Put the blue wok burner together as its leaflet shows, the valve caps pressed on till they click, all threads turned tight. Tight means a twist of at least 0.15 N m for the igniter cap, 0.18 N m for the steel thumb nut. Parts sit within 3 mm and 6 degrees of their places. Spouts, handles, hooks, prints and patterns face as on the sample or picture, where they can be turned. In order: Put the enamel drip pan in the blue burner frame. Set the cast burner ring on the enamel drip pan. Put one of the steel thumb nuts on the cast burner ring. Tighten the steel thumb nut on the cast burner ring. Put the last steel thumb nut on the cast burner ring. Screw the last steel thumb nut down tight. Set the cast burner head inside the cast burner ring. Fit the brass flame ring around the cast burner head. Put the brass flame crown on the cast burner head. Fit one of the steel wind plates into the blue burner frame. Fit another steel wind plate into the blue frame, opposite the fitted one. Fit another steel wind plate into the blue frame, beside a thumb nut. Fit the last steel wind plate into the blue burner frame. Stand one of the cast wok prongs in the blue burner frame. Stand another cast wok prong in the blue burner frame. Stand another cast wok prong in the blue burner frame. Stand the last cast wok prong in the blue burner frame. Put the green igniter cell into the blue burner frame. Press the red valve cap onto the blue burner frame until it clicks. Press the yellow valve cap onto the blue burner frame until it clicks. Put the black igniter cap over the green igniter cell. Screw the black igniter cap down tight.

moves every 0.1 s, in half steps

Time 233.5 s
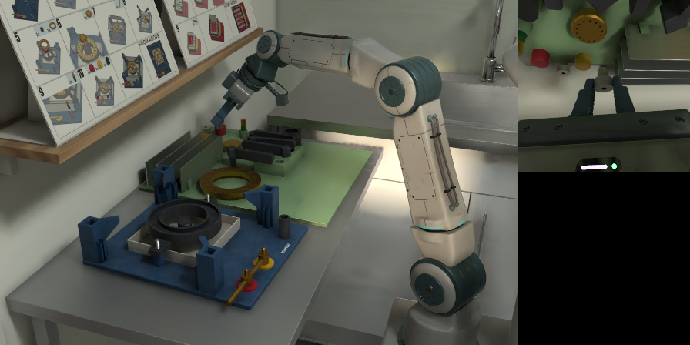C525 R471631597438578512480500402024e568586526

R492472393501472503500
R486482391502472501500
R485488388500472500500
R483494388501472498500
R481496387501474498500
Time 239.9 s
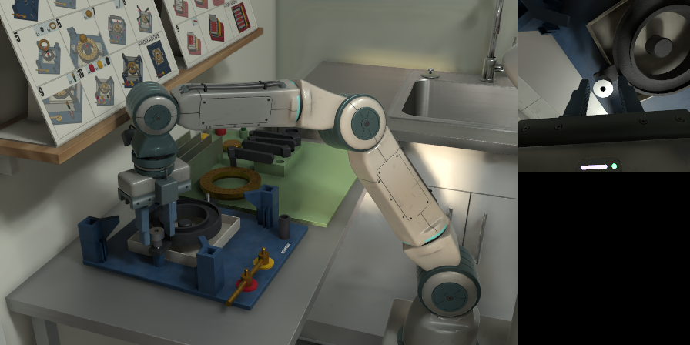C525 R454638476496600502569502572038e538596506

R500502500505394497500
R500500500504396499500
R500500500506396500500
R500500500504418499500
R500500500503460499500
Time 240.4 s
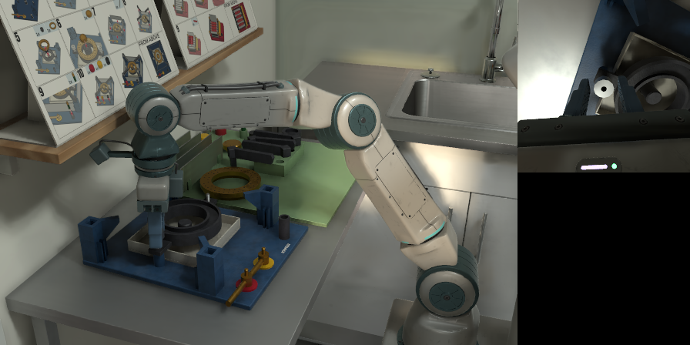C525 R454638476495600501491498600038e537597509

hold
R501500498500500500500
R500500500
R500500500500500500462
hold
hold
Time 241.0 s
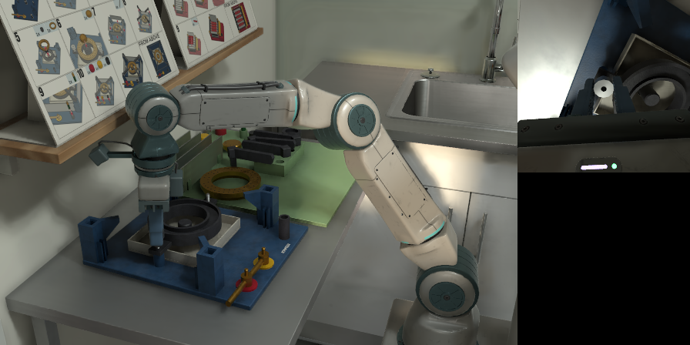C525 R454638476495600502490498599024e536597509

hold
R500500500498524499500
R500500500496568501500
R500500500495598503500
R500500500495606503500
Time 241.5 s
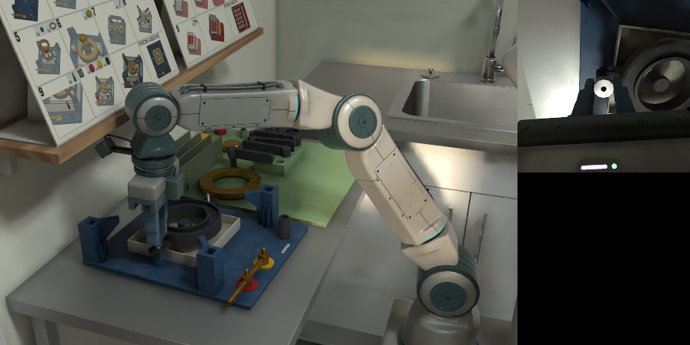C525 R454638476496600502532499595024e537597507

R500500500492608504500
R500498500492608504500
R500498500490608505500
R500498500490608505500
R500498500491608508500
